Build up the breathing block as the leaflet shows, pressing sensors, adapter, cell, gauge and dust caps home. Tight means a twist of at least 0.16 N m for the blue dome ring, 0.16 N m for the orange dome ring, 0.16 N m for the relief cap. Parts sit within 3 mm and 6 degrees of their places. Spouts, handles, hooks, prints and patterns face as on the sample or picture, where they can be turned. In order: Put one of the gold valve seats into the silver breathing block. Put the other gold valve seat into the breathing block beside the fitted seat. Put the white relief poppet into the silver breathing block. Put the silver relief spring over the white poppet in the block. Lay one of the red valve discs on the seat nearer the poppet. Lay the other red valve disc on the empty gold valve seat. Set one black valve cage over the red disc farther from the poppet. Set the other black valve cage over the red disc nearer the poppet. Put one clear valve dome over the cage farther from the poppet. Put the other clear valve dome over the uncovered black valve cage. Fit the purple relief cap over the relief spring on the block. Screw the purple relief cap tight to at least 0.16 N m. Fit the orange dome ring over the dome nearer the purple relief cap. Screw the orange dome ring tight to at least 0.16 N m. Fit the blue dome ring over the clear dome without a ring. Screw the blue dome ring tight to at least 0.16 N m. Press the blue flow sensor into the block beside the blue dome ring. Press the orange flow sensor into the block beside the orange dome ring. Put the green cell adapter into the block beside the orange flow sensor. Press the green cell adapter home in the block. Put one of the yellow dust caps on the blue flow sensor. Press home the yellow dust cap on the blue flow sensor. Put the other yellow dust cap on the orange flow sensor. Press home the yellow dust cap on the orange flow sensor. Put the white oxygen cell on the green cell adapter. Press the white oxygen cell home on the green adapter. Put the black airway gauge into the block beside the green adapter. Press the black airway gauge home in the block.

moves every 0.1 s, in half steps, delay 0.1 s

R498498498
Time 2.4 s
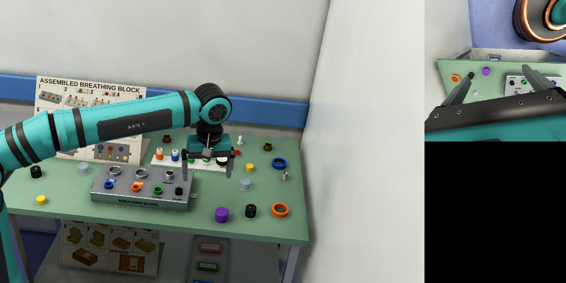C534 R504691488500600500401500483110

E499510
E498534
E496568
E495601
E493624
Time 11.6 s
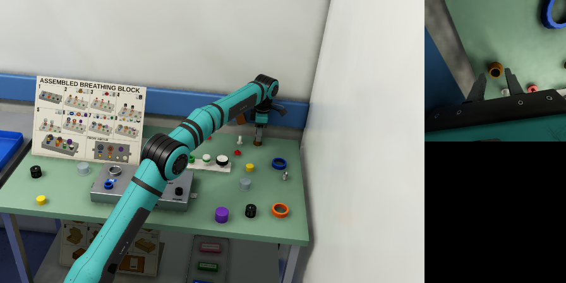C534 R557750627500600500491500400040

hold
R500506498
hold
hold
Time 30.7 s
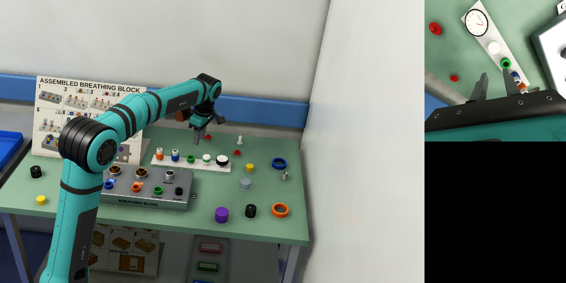C534 R498734594492600504455500411032

R611518586497492493500
R611520585498492492500
R609522585499492492500
R607524584499490492500
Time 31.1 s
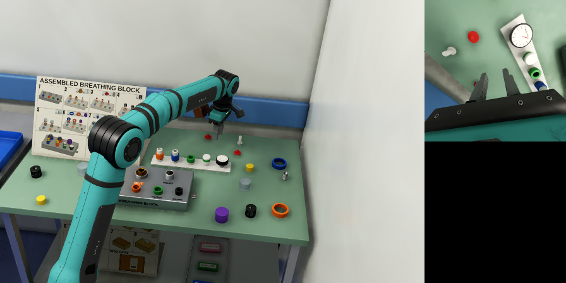C534 R516737608495600501459499409032

R599526579499490494500
R587526570500492494500
R566524551
R544518532
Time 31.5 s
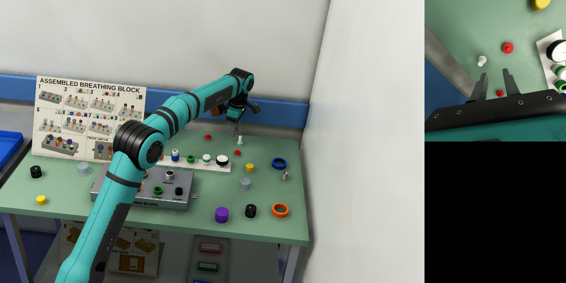C534 R533741622498600500464500407032

R523510517499498498500
hold
hold
hold
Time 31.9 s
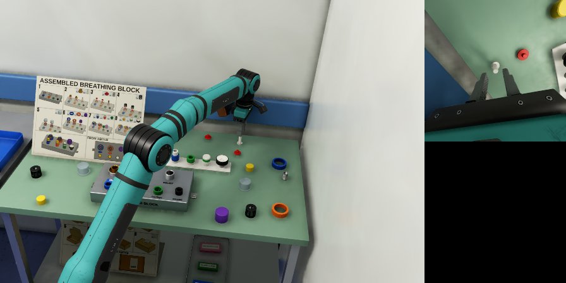C534 R538744626499600500466499406032

hold
R499496496
R498498494
R498504494
R498512494
R499520496
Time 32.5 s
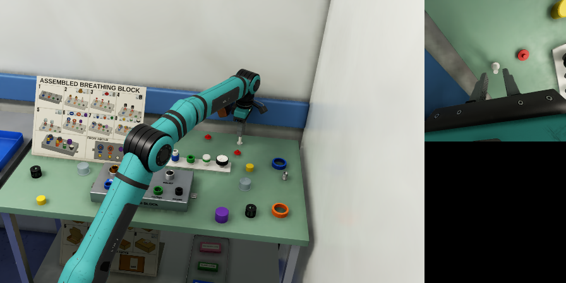C534 R538744626499600500466499406032

R499526498
R497524499
R497522499
R497514497
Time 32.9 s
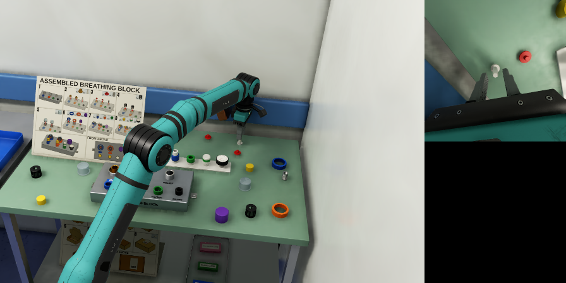C534 R539749626499600500466499406032

R499508498
R499502498
hold
R499496498502500499476
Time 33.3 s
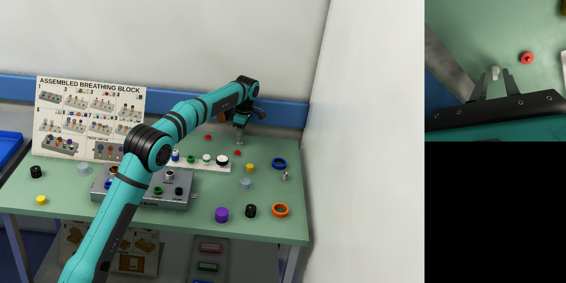C534 R538751626499600500466499406032

hold
hold
hold
hold
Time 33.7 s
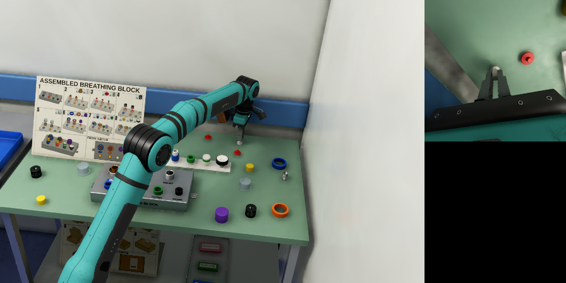C534 R539751626500600500466500406011

hold
R493484494
R486468486500502500500
R468452465500506500500
R448440440500512500500
R428440418500516500500
